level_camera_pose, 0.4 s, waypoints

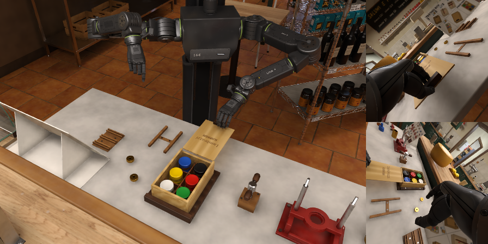R -157 610 1019, 0 100 0, 27 0 -96, 35, tips 12 7 105, 13 71 106, 6 37 62, -8 34 56, -18 33 50. L 170 841 1000, -22 95 -23, 66 32 68, 11, tips 12 -26 104, 17 -51 105, 4 -49 105, -11 -45 103, -23 -46 92. Base. Camera 1712, 0 64 77, 100 -1 0
R461652505500600500527500404035t500500500i500500500m500500500r500500500l500500500 L543710500478595477566532568011t500500500i500500500m500500500r500500500l500500500 B500500500

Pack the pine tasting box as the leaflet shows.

R461653505501600500527500404035 L525711469478595477565532568000t499492498i501505499m499501500r500503499
